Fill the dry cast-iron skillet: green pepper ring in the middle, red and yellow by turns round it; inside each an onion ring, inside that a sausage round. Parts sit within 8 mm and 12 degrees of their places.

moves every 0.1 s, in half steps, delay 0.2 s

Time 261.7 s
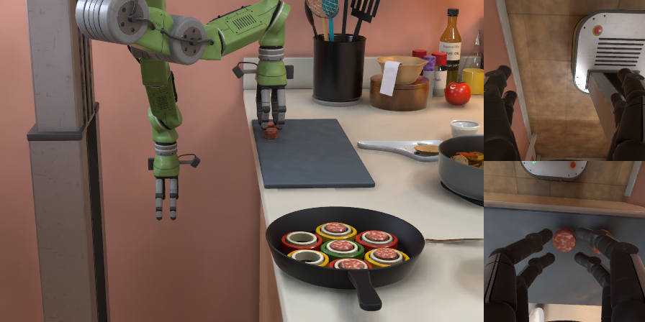C518 R518625700500600500487500599027t518479646i518521646m482521647r482479647e467567642 L451697747500600500503500400126t518574647i518426647m482426647r482574647e449575698

R500516498
R500512500
R498508500
R498504500
R498502500
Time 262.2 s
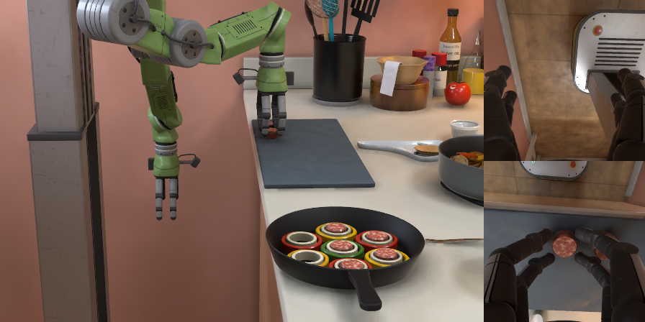C518 R518629700500600500487500599027t518479646i518521646m482521647r482479647e467568642 L451697747500600500503500400126t518574647i518426647m482426647r482574647e449575698

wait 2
Rt500502500i500498500m500497500r500503500
Rt500505500i500496500m500495500r500506500
Ri500496500m500495500
Rt500505500i500495500m500494500r500506500
Rt500505500i500495500m500494500r500506500
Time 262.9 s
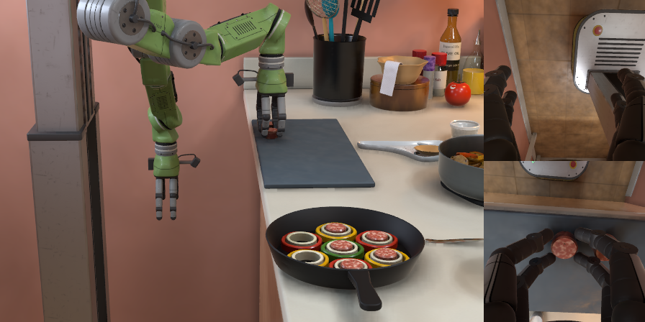C518 R518630700500600500487500599023t518480646i518520646m482519647r482481647e467568642 L451697747500600500503500400126t518574647i518426647m482426647r482574647e449575698

Rm500494500r500506500
Rt501500500i500498500m500499499r500501499
Rt500503498i500495498m500494497r500505497
Rt500504498i500494497m500494497r500506497
hold
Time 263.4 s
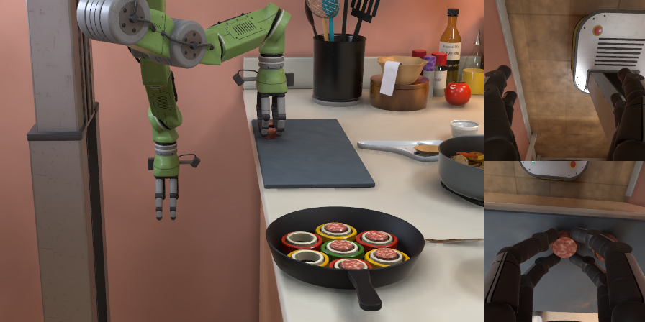C518 R518630700500600500487500599014t518486647i518516647m482514647r482487647e467568642 L451697747500600500503500400126t518574647i518426647m482426647r482574647e449575698

Ri500495498m500496499r500504499
Ri500496499
hold
R498496498
R498480498
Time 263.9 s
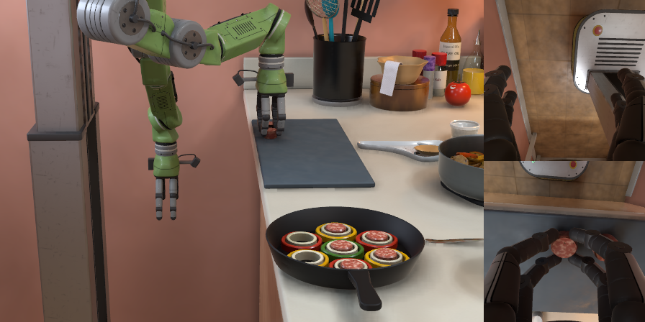C518 R518630700500600500487500599011t519487646i518514646m482512646r482488646e467568642 L451697747500600500503500400126t518574647i518426647m482426647r482574647e449575698

R501460496
R516450475
R532450448
R546466422
R553484410
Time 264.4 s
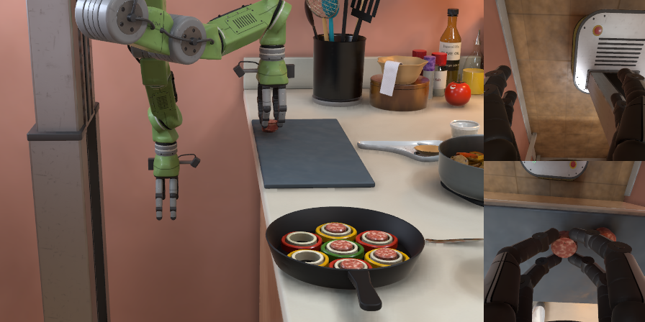C518 R519623698500600500487500599011t519487646i518514646m482512646r482488646e467566641 L451697747500600500503500400126t518574647i518426647m482426647r482574647e449575698

R555496402
R552498399
R548500398
R544500395
R538500394
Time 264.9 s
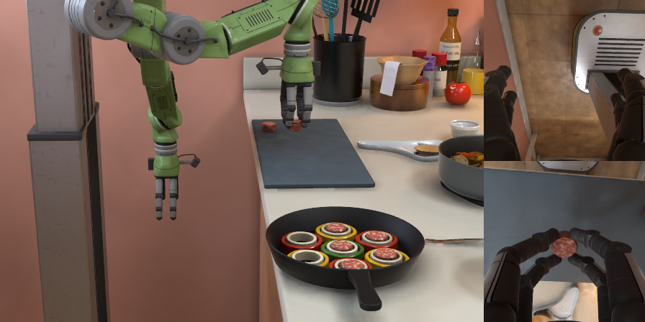C518 R532619675500600500487500599011t519487646i518514646m482512646r482488646e467565635 L451697747500600500503500400126t518574647i518426647m482426647r482574647e449575698

R533500391
R529500390
R525500391
R521500390
R515498389
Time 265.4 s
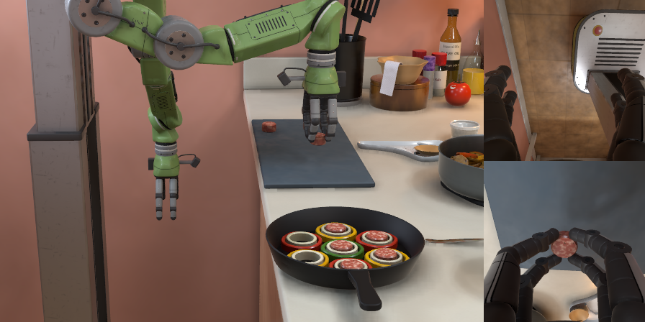C518 R542619650500600501487499599011t519487646i518514646m482512646r482488646e468566630 L451697747500600500503500400126t518574647i518426647m482426647r482574647e449575698

R509498387
R503498386
R499500387
R493500388
R486500388
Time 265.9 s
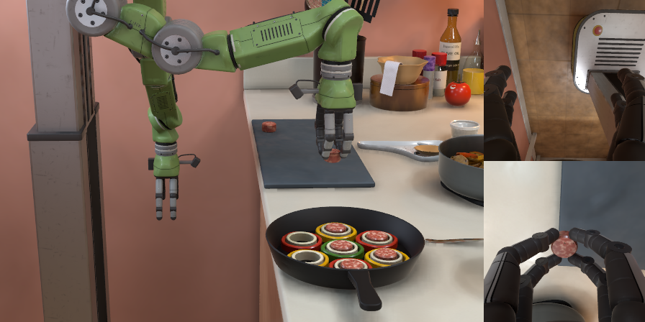C518 R546619618500600501487499599011t519487646i518514646m482512646r482488646e470567625 L451697747500600500503500400126t518574647i518426647m482426647r482574647e449575698

R482498389
R478498390
R473498391
R469500392
R465498394
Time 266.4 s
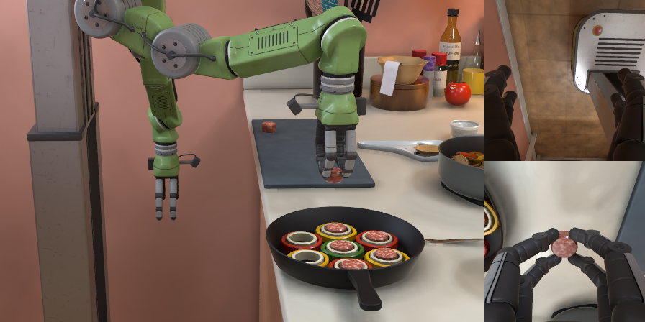C518 R543619589500600501487499599011t519487646i518514646m482512646r482488646e473568618 L451697746500600500503500400126t518574647i518426647m482426647r482574647e449575698

R460498395
R456498398
R454500403
R456502414
R464504434
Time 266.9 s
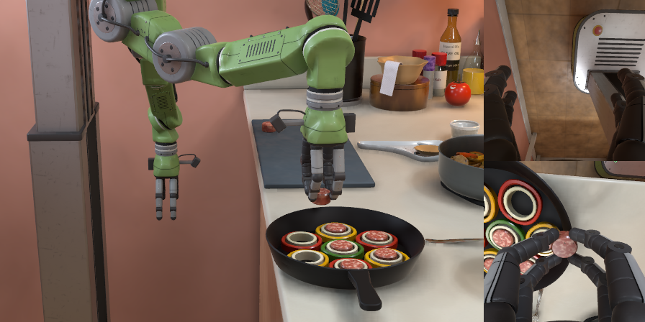C518 R533619561500600501487499599011t519487646i518514646m482512646r482488646e474569609 L451697746500600500503500400126t518574647i518426647m482426647r482574647e449575698

R473506455
R486508478
R495508495
hold
R500500502
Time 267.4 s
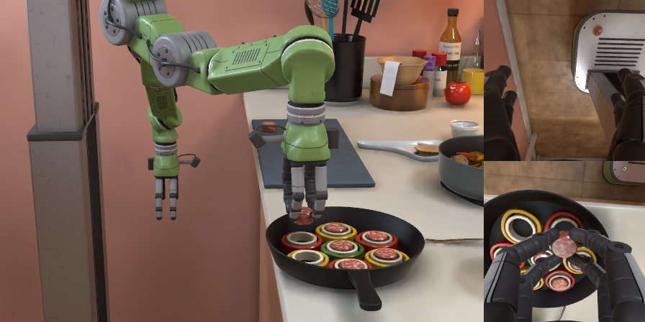C518 R525621546500600501487499599011t519487646i518514646m482512646r482488646e475569602 L451697746500600500503500400126t518574647i518426647m482426647r482574647e449575698

R500500502
hold
hold
hold
Ri501496499m501496499r501503499
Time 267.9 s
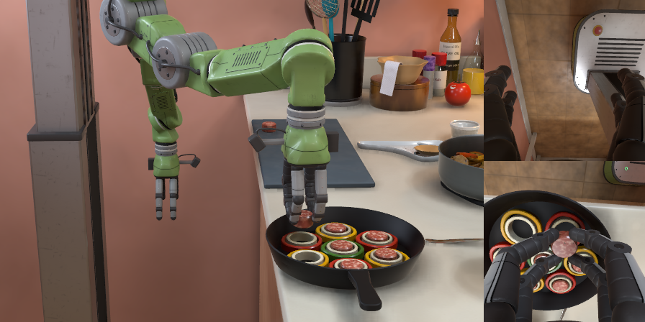C518 R525622546500600500487500599011t519487646i518514646m482512646r482488646e475570603 L451697746500600500503500400126t518574647i518426647m482426647r482574647e449575698

hold
R497496505i501496499m501496499r501503499
Ri501496498m501496498r501503499
Ri501496498m501496498r501503499
Ri501496498m501496498r501503499
R500498502i501497499m501497499r501503499
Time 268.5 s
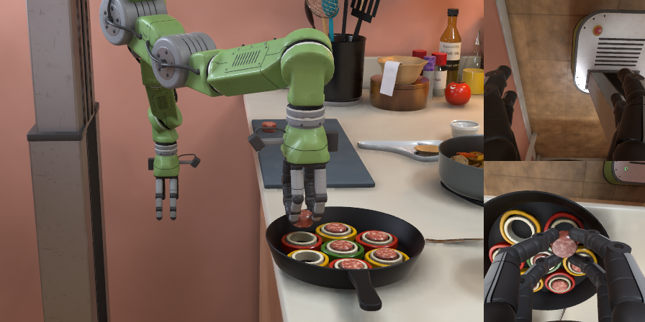C518 R525622546500600500487500599011t519487646i518513646m482512646r482488646e474570603 L451697746500600500503500400126t518574647i518426647m482426647r482574647e449575698

R500500502i501497499m501497499r501503499
R498510502i501497499m501497499r501503499
R498520502i501497499m501497499r501503499
R498526502i501497499m501497499r501503499
R498524502i501497499m501497499r501503499
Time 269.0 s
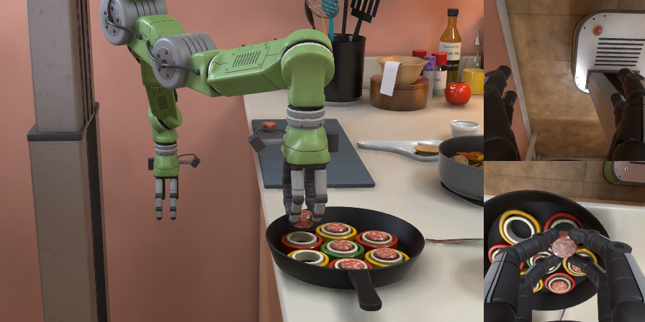C518 R525623546500600500487500599010t519487646i518513645m482512646r482488646e474570603 L451697746500600500503500400126t518574647i518426647m482426647r482574647e449575698

R498520502i501497499m501496499r501503499
R497514503i501497499m501496499r501503499
Ri501497499m501496499r501503499
R497502503i501497499m501497499r501502499
R500500502t500501500i500499500m500499500r500501500
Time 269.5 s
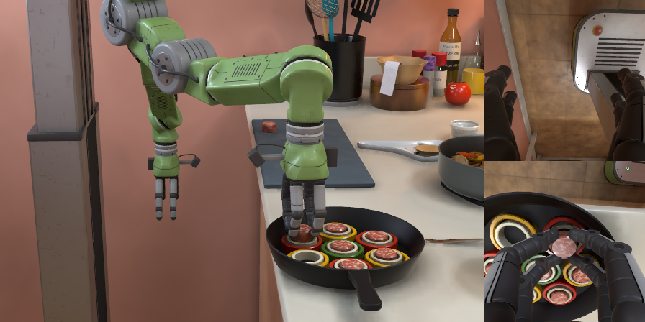C518 R525629546500600500487500599011t519487646i518513646m482512646r482488646e474572603 L451697746500600500503500400126t518574647i518426647m482426647r482574647e449575698

Rt500499500i500501500m500501500r500499500
Rt500498500m500502500r500499500
R498498502t500498500i500502500m500502500r500498500
Rt500497500i500503500m500503500r500497500
Rt500497500i500504500m500504500r500496500
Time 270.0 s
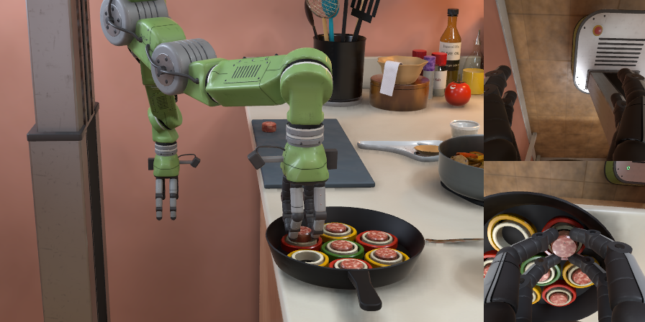C518 R525629546500600500487500599013t519486646i518514646m482513647r482487646e474573603 L451697746500600500503500400126t518574647i518426647m482426647r482574647e449575698

Rm500505500r500495500
Rt500498500
Rm500503500
Ri500501501
hold
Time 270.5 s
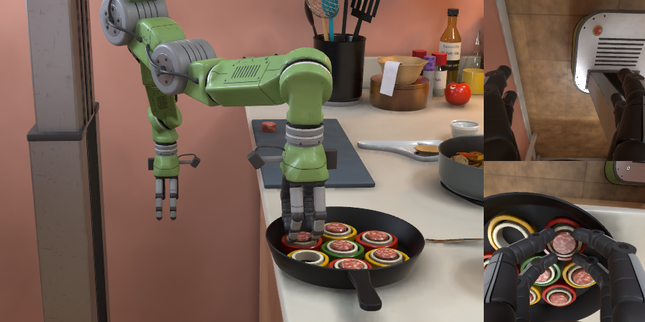C518 R525629546500600500487500599020t519482646i518518646m482518647r482482646e474573603 L451697746500600500503500400126t518574647i518426647m482426647r482574647e449575698

hold
R499478504
R502458509t500497500i500502500m500502500r500497500
R515448534
R529454564r500498500
R537468590
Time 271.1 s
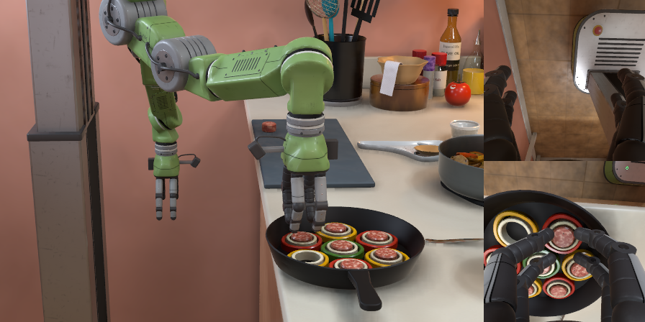C518 R526624547500600500487500599024t519480646i518520647m482520647r482480646e474571604 L451697746500600500503500400126t518574647i518426647m482426647r482574647e449575698

R540484603
R541496608
R539500609
R534500610
R530500611
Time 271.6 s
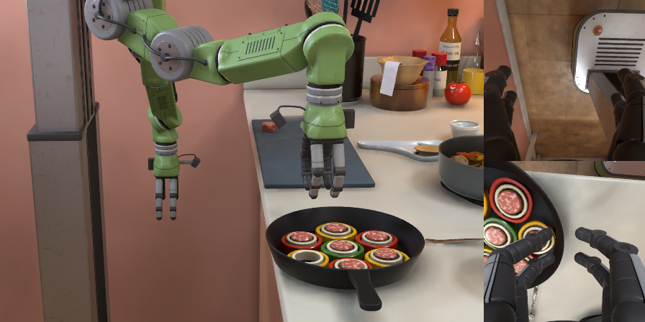C518 R536619571500600499487501599027t519478646i518521647m482521647r482479647e473568613 L451697747500600500503500400126t518574647i518426647m482426647r482574647e449575698

R526498612
R523498614
R519500615
R515500616
R508500617e493500521
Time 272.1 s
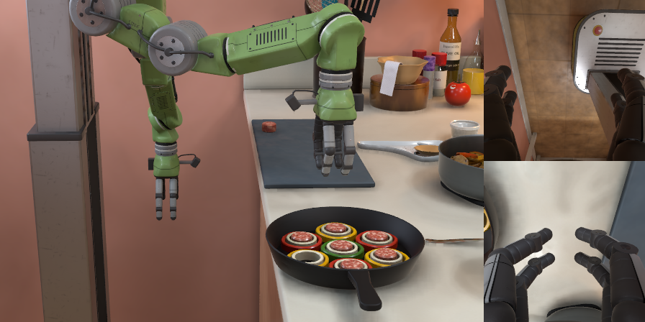C518 R544618599500600499487501599027t519478646i518521647m482521647r482479647e471567621 L451697746500600500503500400126t518574647i518426647m482426647r482574647e449575698

R504500616e498512520 Le500500498
R501500615e498510518
R496500616e500500518
R490500615e500492518
R486500616e500496518
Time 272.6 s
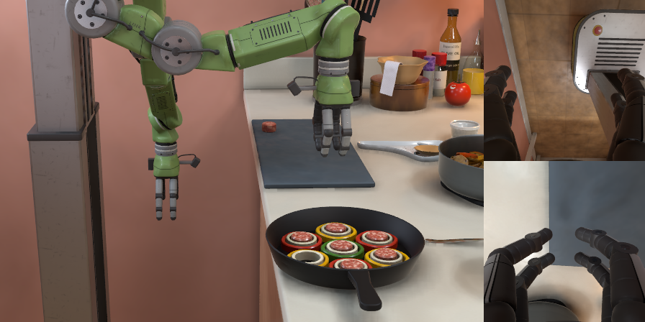C518 R545618629500600499487501599027t519478646i518521647m482521647r482479647e469568627 L451697746500600500503500400126t518574647i518426647m482426647r482574647e449575698

R482498615
R478500614
R472500613e505504524 Le500498500
R469500610e504506526
R465500609e504500526
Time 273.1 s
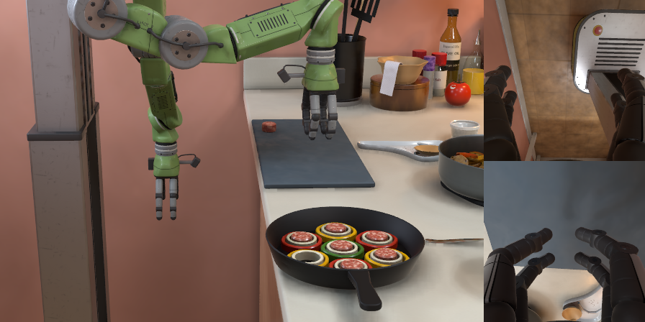C518 R541618659500600499487501599027t519478646i518521647m482521647r482479647e470566632 L451697747500600500503500400126t518574647i518426647m482426647r482574647e449574699

R461498608e506492530
R455498607e505492532
R453498606e505492534
R450500603e504494536
R448500601
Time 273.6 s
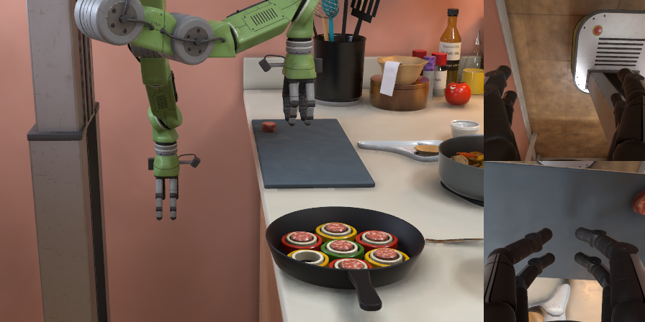C518 R532618687500600499487501599027t519478646i518521647m482521647r482479647e471566640 L451697747500600500503500400126t518574647i518426647m482426647r482574647e449574699

R448504595
R450510583
R462520561
R476526535
R489522514
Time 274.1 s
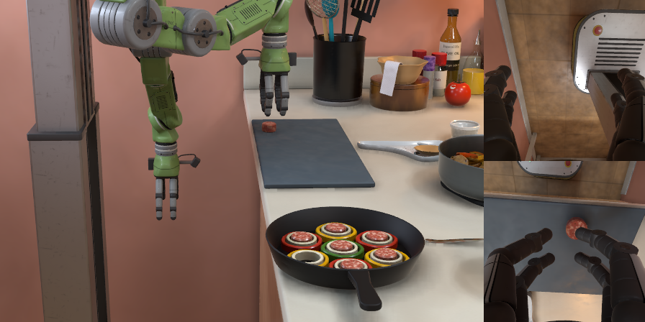C518 R519620711500600499487501599027t519478646i518521647m482521647r482479647e472564650 L451697747500600500503500400126t518574647i518426647m482426647r482574647e449574699

R495512503
R498506498
hold
hold
R500500500
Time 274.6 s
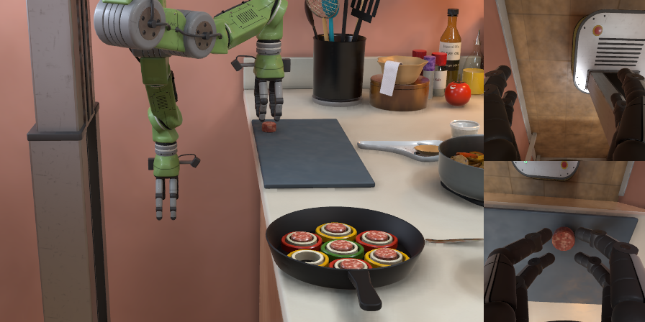C518 R517624714500600499487501599027t519478646i518521647m482521647r482479647e472565652 L451697747500600500503500400126t518574647i518426647m482426647r482574647e449574699

hold
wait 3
R498498498
R497500495
hold
hold
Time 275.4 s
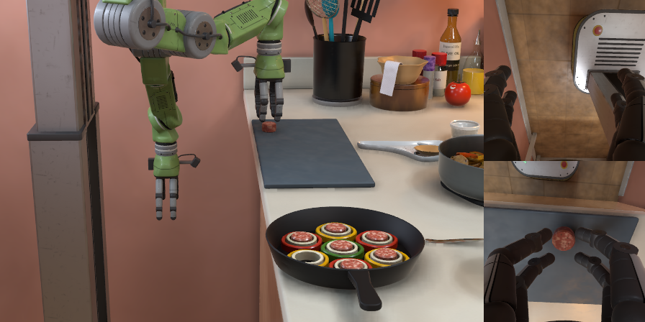C518 R517624714500600500487500599027t519478646i518521647m482521647r482479647e472566652 L451697747500600500503500400126t518574647i518426647m482426647r482574647e449574699

hold
R500508498
R502516498502500500500
R502518500
R500518500
R498514500
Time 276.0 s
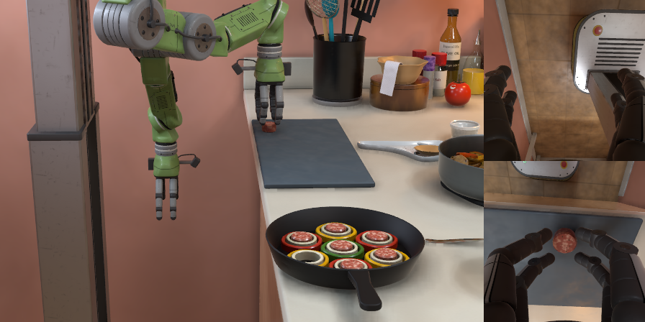C518 R518627714500600500487500599027t519478646i518521647m482521647r482479647e472566652 L451697747500600500503500400126t518574647i518426647m482426647r482574647e449574699

R498510498
hold
R498502498
hold
R498500500t500504500i500495500m500495500r500505500
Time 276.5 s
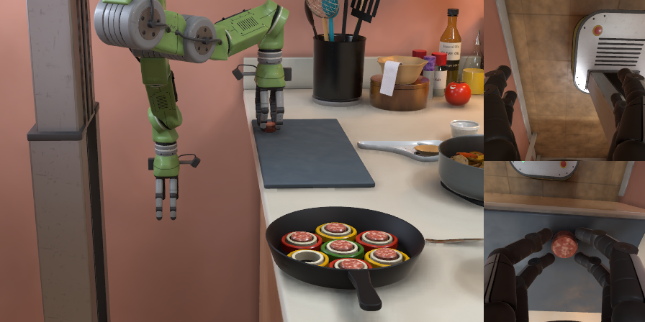C518 R518630714500600500487500599027t519478646i518521647m482521647r482479647e472568652 L451697747500600500503500400126t518574647i518426647m482426647r482574647e449574699

hold
Ri500495500m500495500r500505500
Rt500504501i500494500m500495500r500505500
Rt500504501i500495500m500495500r500505500
Rt500504500i500494500m500495500r500505500
Rt500506500i500499500m500494500r500500499
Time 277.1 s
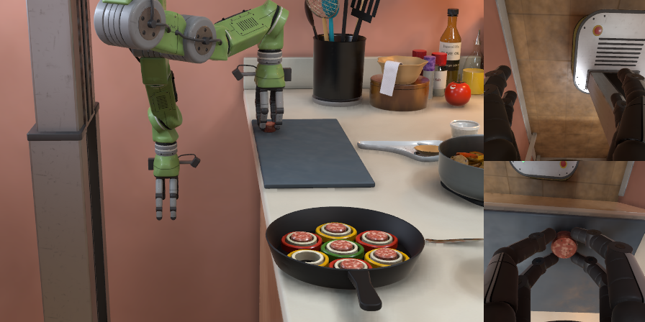C518 R518630714500600500487500599016t519483647i518515647m482515647r482484647e472568652 L451697747500600500503500400126t518574647i518426647m482426647r482574647e449574699

Rt500502499i500498499m500498499r500502499
Rt500504498i500493497m500494497r500507497
hold
Rr500506498
Ri500495498
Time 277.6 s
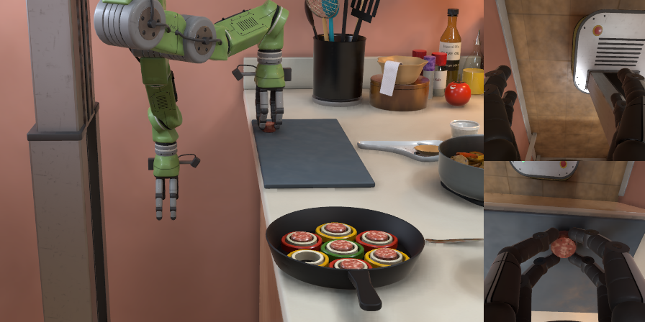C518 R518630714500600500487500599010t519487647i518513647m482512647r482486646e472568652 L451697747500600500503500400126t518574647i518426647m482426647r482574647e449574699

Rm500496499
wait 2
R498478498
R501458494
R515448471
R532452440
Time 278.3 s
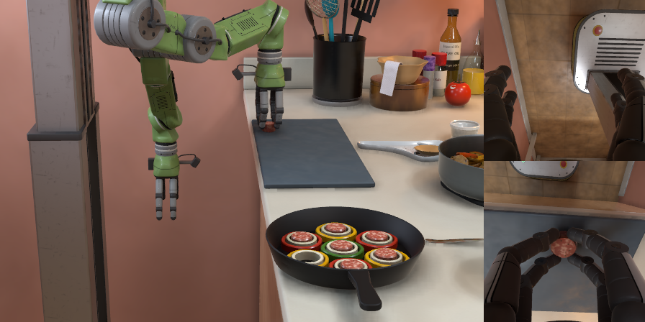C518 R518629714500600500487500599008t519487646i518511646m482511646r482487646e472567652 L451697747500600500503500400126t518574647i518426647m482426647r482574647e449574699

R544468414
R550484398
R551496393
R547498392m500495498
R543500391e493514466 Le500500502
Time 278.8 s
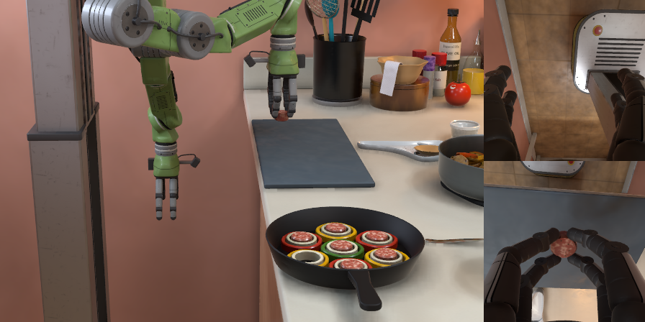C518 R526619698500600501487499599008t519487646i518511646m482511646r482488646e471565644 L451697747500600500503500400126t518574647i518426647m482426647r482574647e449574699

R541500390
R537500390
R535500389
R532500388
R528500385
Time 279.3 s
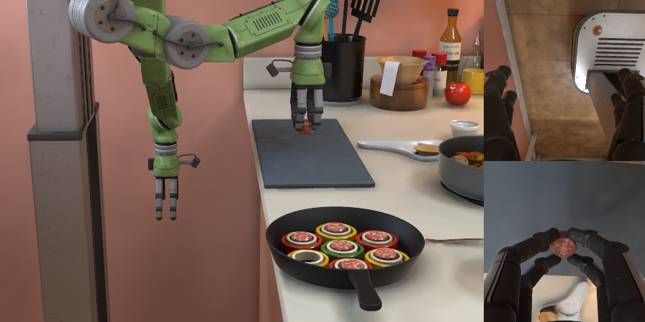C518 R537619670500600501487499599008t519487646i518511646m482511646r482487646e470567635 L451697746500600500503500400126t518574647i518426647m482426647r482574647e449574699

R524500384
R518500383
R514500384
R512500384
R508500383
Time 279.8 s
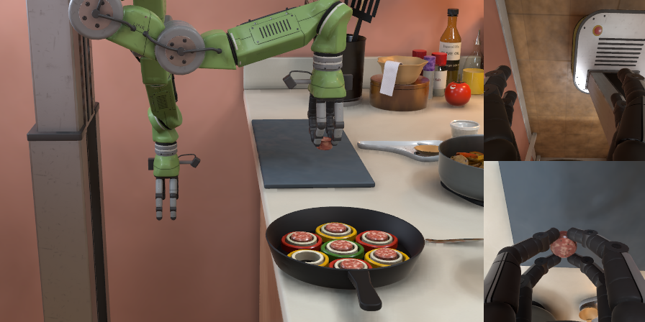C518 R544619640500600502487498599008t519487646i518511646m482511646r482487646e469568629 L451697747500600500503500400126t518574647i518426647m482426647r482574647e449574699

R506498384
R500498383
R497498385
R492500383
R490500383496500499500
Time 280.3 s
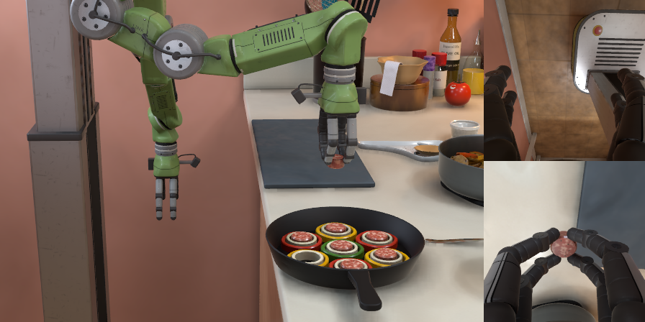C518 R546619610500600502487498599008t519487646i518511646m482511646r482487646e472569623 L451697746500600500503500400126t518574647i518426647m482426647r482574647e449574699

R485498384
R481498385
R477498386
R474500388
R470498387
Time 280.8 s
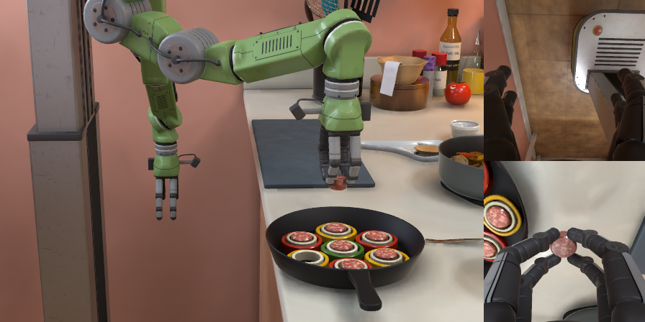C518 R543619579500600501487499599008t519487646i518511646m482511646r482487646e476570614 L451697746500600500503500400126t518574647i518426647m482426647r482574647e449574699

R468498388
R466498390
R461498391
R460498397
R462500405
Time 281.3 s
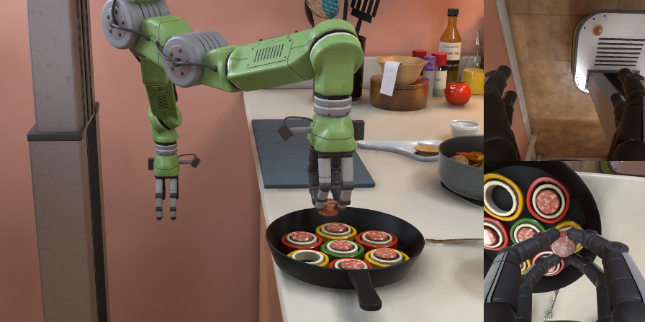C518 R536619550500600501487499599007t519488646i518511646m482510646r482488646e480569602 L451697746500600500503500400126t518574647i518426647m482426647r482574647e449574699

R468504425
R477506450
R489506477
R495506495
R500506502
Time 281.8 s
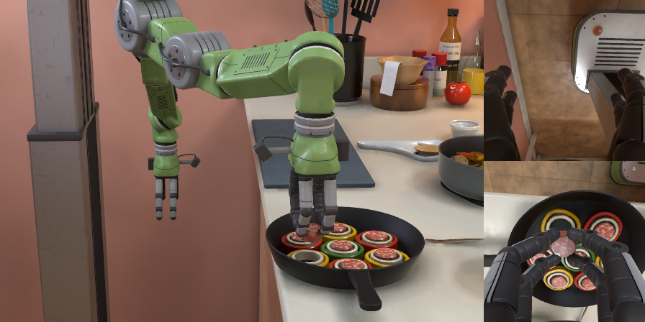C518 R527621528500600501487499599007t519488646i518511646m482510646r482488646e481567589 L451697746500600500503500400126t518574647i518426647m482426647r482574647e449574699

hold
hold
hold
R498498502
hold
R497496505
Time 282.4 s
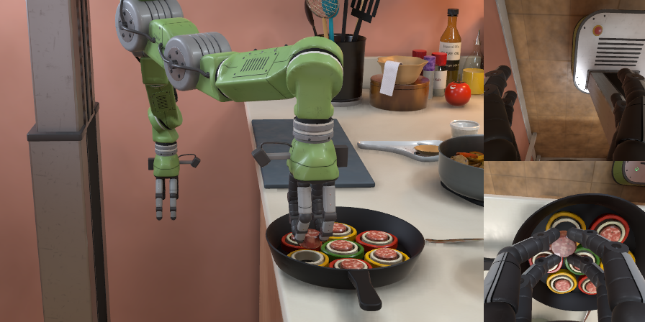C518 R527622527500600500487500599007t519488646i518511646m482510646r482488646e481567589 L451697746500600500503500400126t518574647i518426647m482426647r482574647e449574699

hold
hold
hold
R497510503
R495522503
R495528503
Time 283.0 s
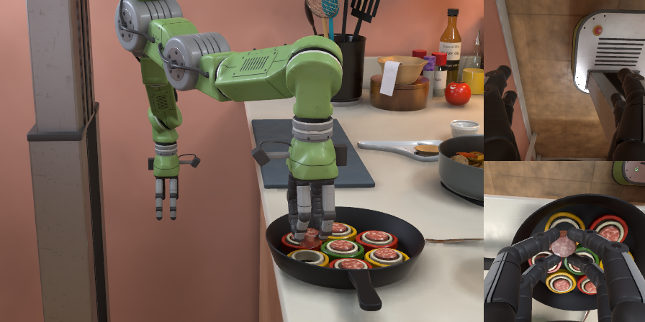C518 R526622527500600500487500599007t519488646i518511646m482510646r482488646e481567589 L451697746500600500503500400126t518574647i518426647m482426647r482574647e449574699

R498524502
R498518502
R498512502
R498508502
Ri501496499m501497499r501504499
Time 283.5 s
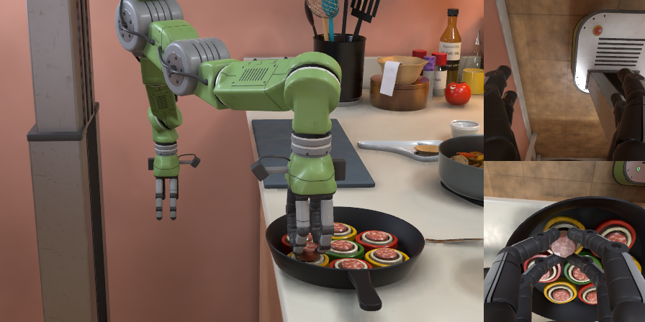C518 R526628528500600500487500599007t519488646i518511646m482510646r482488646e480570590 L451697746500600500503500400126t518574647i518426647m482426647r482574647e449574699

Rt500501500i500499500m500499500r500501500
Rt500499500i500501500m500501500r500499500
Rt500498500i500502500m500502500r500498500
Rt500498500i500502500m500502500r500497500
Rt500497500i500503500m500503500r500497500
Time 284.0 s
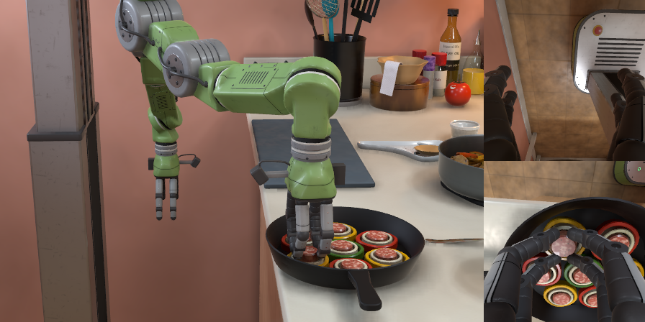C518 R526629528500600500487500599008t519487646i518511646m482511646r482488646e480570590 L451697746500600500503500400126t518574647i518426647m482426647r482574647e449574699

Rt500496500i500504500m500504500r500496500
Ri500505500m500506500
Rt499497500i500505500r500497500
Rm500504500
hold
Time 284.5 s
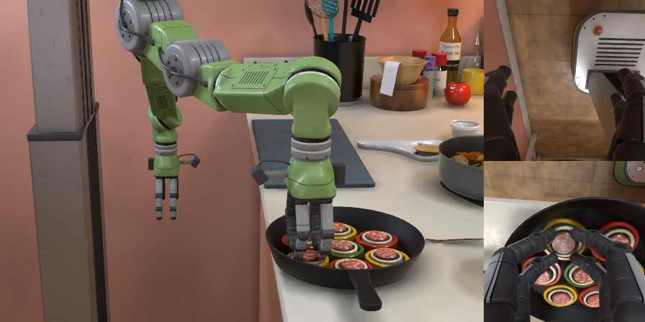C518 R526629528500600500487500599018t519482646i518516646m482515646r482483646e480570590 L451697746500600500503500400126t518574647i518426647m482426647r482574647e449574699

hold
hold
R498480502
R498458502t500496500i500504500m500504500r500496500
R496430501t500490500i500509500m500509500r500490500
R491412502t500486500i500514500m500514500r500485500
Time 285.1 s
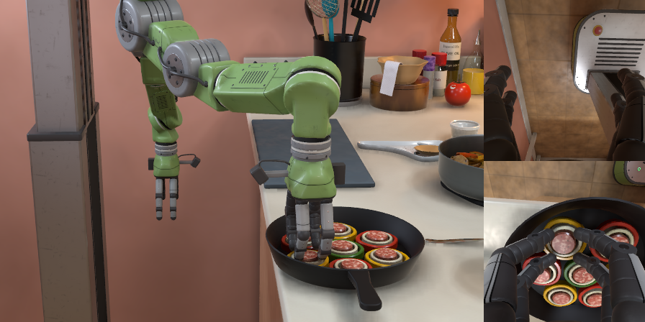C518 R526628528500600500487500599022t518481646i518519646m482519646r482481646e480570590 L451697746500600500503500400126t518574647i518426647m482426647r482574647e449574699

R479400501t500485500i500515500m500516500r500484500
R461402501i500511500
R434420499
R412444499i500503500
R404472499
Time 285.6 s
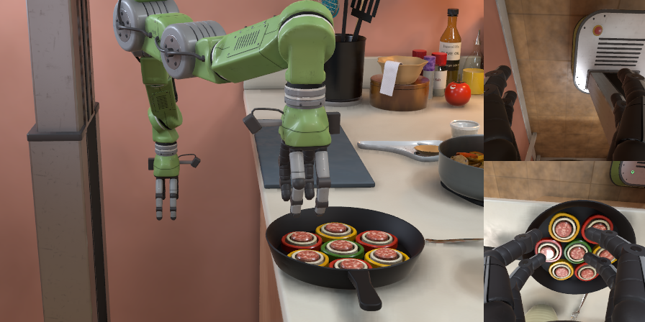C518 R522607527500600499487501599055t518464646i518535646m482536646r482465646e479561590 L451697746500600500503500400126t518574647i518426647m482426647r482574647e449574699

R410490498e459488519
R431500499
R453500500
R475500501
hold
